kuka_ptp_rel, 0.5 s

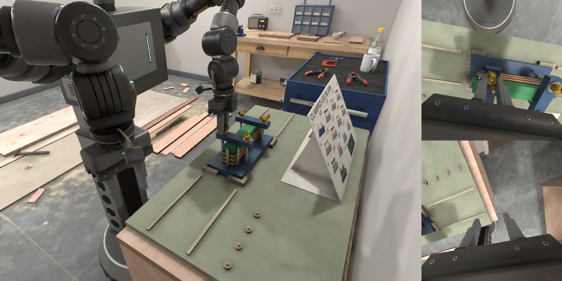R joints 127 55 -123 120 -79 17 -18, 441 -389 255, 0 0 -100, -20 -98 0, 50. L joints 120 -1 -132 114 -41 12 -169, 438 58 166, 0 0 -100, 15 99 0, 19. Torso joints 779. Base. Camera 752 -627 600, -40 74 -54, 89 46 -2

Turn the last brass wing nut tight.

R: PTP_REL {A1 -0.03, A2 -0.10, A3 0.01, A4 -0.05, A5 0.01, A6 0.02, A7 0.03}
L: PTP_REL {A1 -0.02, A2 0.06, A3 -0.04, A4 -0.03, A5 0.01, A6 0.01, A7 -0.08}
L: GRIP(56.5)
